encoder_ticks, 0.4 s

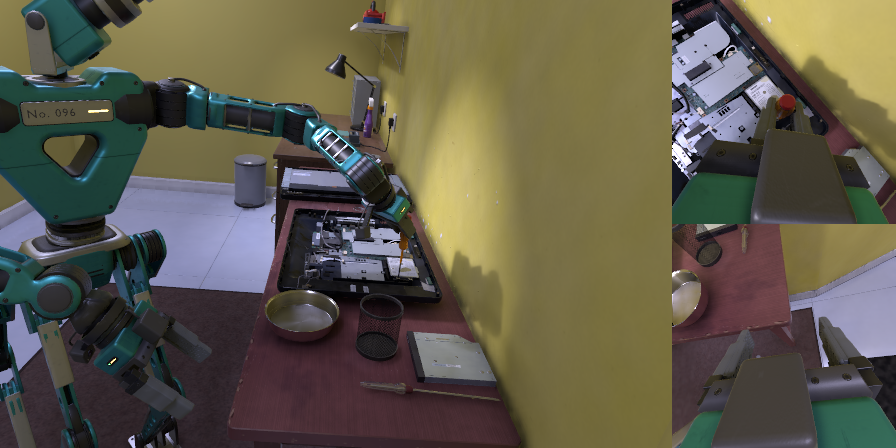R joints 83 30 -110 86 -111 20 -154, 581 -28 86, 48 57 -67, 72 -69 -6, 94. L joints 80 56 -89 75 43 -95 107, 526 536 161, 5 71 -70, 100 -7 1, 24. Torso joints 132. Camera 1057 -265 549, -63 68 -38, 71 70 8
2998,2390,801,3022,782,2276,296,94,2963,2684,1034,2901,2537,970,3264,24,132

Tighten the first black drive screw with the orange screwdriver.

2999,2388,801,3021,784,2277,295,94,2969,2830,997,3081,2508,1167,3101,0,131
